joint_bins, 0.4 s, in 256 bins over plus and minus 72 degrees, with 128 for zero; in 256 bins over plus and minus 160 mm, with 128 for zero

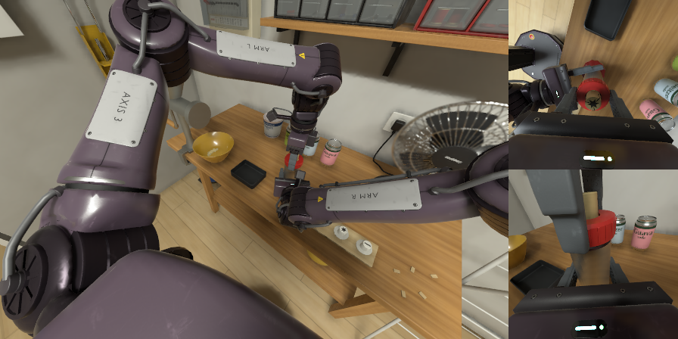R joints 108 -13 -133 97 -29 -62 -12, 550 158 106, 88 40 -26, 41 -91 0, 52. L joints 126 24 -123 88 -74 33 -112, 535 151 187, 0 0 -100, 99 16 0, 59. Torso joints 714. Base. Camera 124 44 571, 58 37 -73, 54 -84 0

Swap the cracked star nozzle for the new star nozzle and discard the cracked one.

128 128 128 128 128 128 128 88 129 128 127 128 129 129 212 109 128 128 128 128
